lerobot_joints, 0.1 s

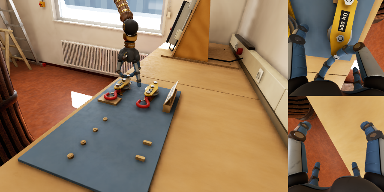R joints 1 98 86 119 82 90 139, 353 -669 1252, 1 -1 -100, 17 -99 1, 195, tips 0 -110 179, 109 0 179, 0 109 179, -109 0 179. L joints 60 103 -124 117 -93 54 -80, 563 355 1018, 0 0 -100, -71 -70 0, 15, tips 0 16 162, 116 0 177, 0 -18 162, -116 0 177. Torso joints 492. Base. Camera 771 -603 1416, -9 88 -47, 99 15 8
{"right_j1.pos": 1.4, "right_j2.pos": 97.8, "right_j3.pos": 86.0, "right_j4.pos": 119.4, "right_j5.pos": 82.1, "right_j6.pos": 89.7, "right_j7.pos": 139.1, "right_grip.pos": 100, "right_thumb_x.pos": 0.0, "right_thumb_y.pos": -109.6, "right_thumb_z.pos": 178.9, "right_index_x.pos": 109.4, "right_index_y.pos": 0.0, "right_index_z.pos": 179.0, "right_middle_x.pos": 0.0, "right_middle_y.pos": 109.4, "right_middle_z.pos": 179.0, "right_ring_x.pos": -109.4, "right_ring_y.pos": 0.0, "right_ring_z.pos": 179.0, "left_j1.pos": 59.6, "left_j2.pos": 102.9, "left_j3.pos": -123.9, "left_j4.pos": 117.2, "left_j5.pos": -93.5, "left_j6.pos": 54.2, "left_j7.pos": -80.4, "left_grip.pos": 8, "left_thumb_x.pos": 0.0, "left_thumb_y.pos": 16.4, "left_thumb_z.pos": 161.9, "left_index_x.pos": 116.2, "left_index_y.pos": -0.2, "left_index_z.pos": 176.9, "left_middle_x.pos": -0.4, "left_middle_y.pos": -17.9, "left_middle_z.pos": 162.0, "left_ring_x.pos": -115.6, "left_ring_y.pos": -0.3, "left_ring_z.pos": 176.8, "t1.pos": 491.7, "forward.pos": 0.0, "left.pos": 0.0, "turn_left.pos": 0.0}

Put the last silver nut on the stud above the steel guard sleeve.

{"right_j1.pos": 1.4, "right_j2.pos": 97.8, "right_j3.pos": 86.0, "right_j4.pos": 119.4, "right_j5.pos": 82.1, "right_j6.pos": 89.7, "right_j7.pos": 139.1, "right_grip.pos": 100, "right_thumb_x.pos": 0.0, "right_thumb_y.pos": -109.6, "right_thumb_z.pos": 178.9, "right_index_x.pos": 109.4, "right_index_y.pos": 0.0, "right_index_z.pos": 179.0, "right_middle_x.pos": 0.0, "right_middle_y.pos": 109.4, "right_middle_z.pos": 179.0, "right_ring_x.pos": -109.4, "right_ring_y.pos": 0.0, "right_ring_z.pos": 179.0, "left_j1.pos": 59.3, "left_j2.pos": 103.1, "left_j3.pos": -124.2, "left_j4.pos": 117.3, "left_j5.pos": -93.4, "left_j6.pos": 53.8, "left_j7.pos": -94.2, "left_grip.pos": 0, "left_thumb_x.pos": 0.0, "left_thumb_y.pos": 14.1, "left_thumb_z.pos": 160.4, "left_index_x.pos": 116.0, "left_index_y.pos": -0.2, "left_index_z.pos": 177.1, "left_middle_x.pos": -0.1, "left_middle_y.pos": -13.5, "left_middle_z.pos": 159.0, "left_ring_x.pos": -115.2, "left_ring_y.pos": -0.3, "left_ring_z.pos": 176.9, "t1.pos": 491.6, "forward.pos": -0.1, "left.pos": 0.0, "turn_left.pos": 0.0}
